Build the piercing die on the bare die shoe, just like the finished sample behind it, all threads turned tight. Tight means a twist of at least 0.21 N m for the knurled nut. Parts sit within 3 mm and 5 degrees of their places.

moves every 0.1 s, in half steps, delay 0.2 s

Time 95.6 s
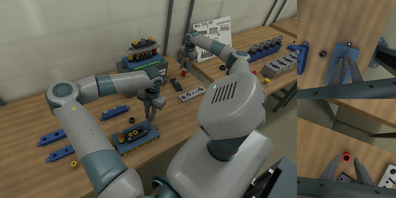C546 R578702522500600500568500426050e628633452 L512685392500600499585500447019e438610351

L499522496
L499518497
L499510497
hold
hold
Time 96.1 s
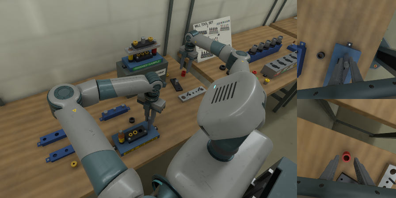C546 R578702522500600500568500426050e628632452 L512690392500600500585499447019e438613351

hold
L499502496500500500510
hold
hold
hold
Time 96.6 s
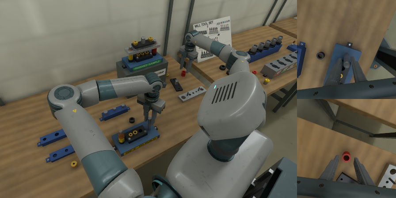C546 R578703522500600500568500426050e628633452 L511691392500600500585500447029e438613351

hold
L501486498
L501472498
L501450498
L500436500
L500438513500502500500
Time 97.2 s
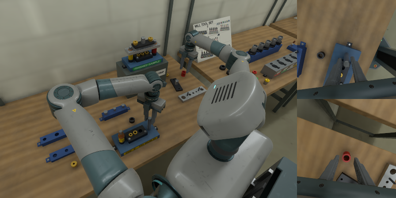C546 R578702522500600500568500426050e628633452 L512687392500600500585499447029e438611351

L500456532500506500522
L496488560500512500500
L486516584500516500500
L465544590502520501500e521536524
L441562579502520501500
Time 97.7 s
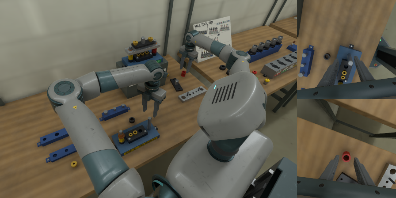C546 R578702522500600500568500426050e628633452 L511680402500600499581499442051e441609353

L420576549502520501500
L406582521502518501500
L406588495502518501500
L419586483504516501500
L443570481
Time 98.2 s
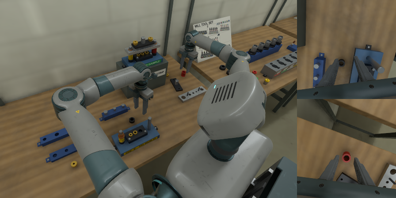C546 R578702522500600500568500426050e628633452 L495696413500600499572499431051e437620351

L467548485502506501500
L486524491
hold
L499500497
hold
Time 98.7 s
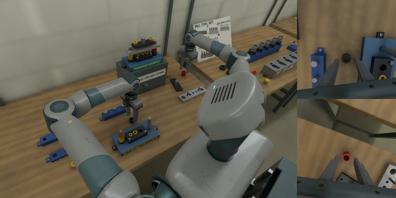C546 R578702522500600500568500426050e628633452 L487707410500600500568500427051e431627347

hold
L501516498
L501534498e506516506
Re490506503 L501538496e505520504
L499530497
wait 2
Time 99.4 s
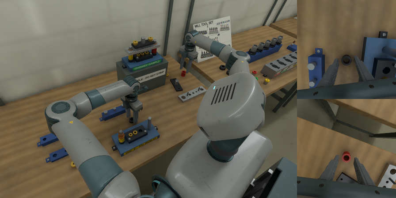C546 R578702522500600500568500426050e628633452 L487712410500600500568500427051e432629347

hold
L501498496500500500460
L501498498500500500460
L501498498500500500460
hold
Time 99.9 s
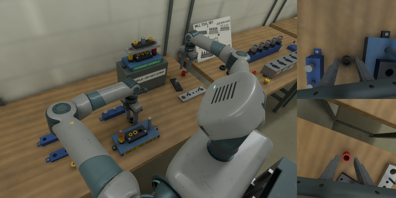C546 R578702522500600500568500426050e628633452 L487714410500600500568500427033e432630347

hold
hold
L499488496
L499472496
L499446497
L501422496
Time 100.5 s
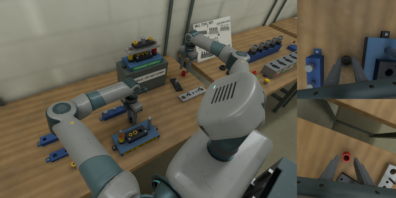C546 R578702522500600500568500426050e628633452 L487712410500600500568500427032e432629347

L506406494
L515398488
L532398475e508434501
L551400462
L571412446
